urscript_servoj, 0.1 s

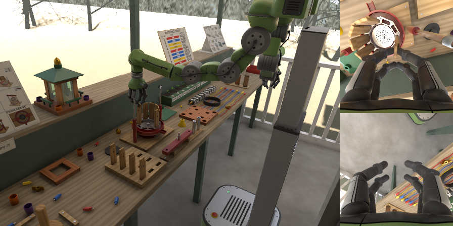R joints 86 -19 64 66 124 143 -6, 112 -584 202, 0 0 -100, 72 69 0, 35, tips 18 -26 147, 18 26 147, -18 26 147, -18 -26 147. L joints 12 31 35 36 135 128 15, 631 312 229, 0 0 -100, 31 95 0, 2, tips 18 7 147, 18 -11 147, -18 -5 146, -18 6 145. Torso joints 806. Base. Camera -179 1259 785, 48 -76 -44, -83 -55 5
servoj([1.4934, -0.3381, 1.1220, 1.1471, 2.1574, 2.5026, -0.1042]) # right
rq_move(183) # right
set_thumb([0.018, -0.026, 0.147]) # right
set_index([0.018, 0.026, 0.147]) # right
set_middle([-0.018, 0.026, 0.147]) # right
set_ring([-0.018, -0.026, 0.147]) # right
servoj([0.2079, 0.5428, 0.6089, 0.6323, 2.3476, 2.2310, 0.2572]) # left
rq_move(252) # left
set_thumb([0.018, 0.007, 0.147]) # left
set_index([0.018, -0.011, 0.147]) # left
set_middle([-0.018, -0.005, 0.146]) # left
set_ring([-0.018, 0.006, 0.145]) # left
set_torso([0.806])
set_base([0.000, 0.000, 0.0000])

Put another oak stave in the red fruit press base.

rq_move(255) # left
set_thumb([0.018, -0.004, 0.142]) # left
set_index([0.018, 0.006, 0.140]) # left
set_middle([-0.018, 0.006, 0.140]) # left
set_ring([-0.018, -0.005, 0.140]) # left
set_base([0.000, 0.000, -0.0001])
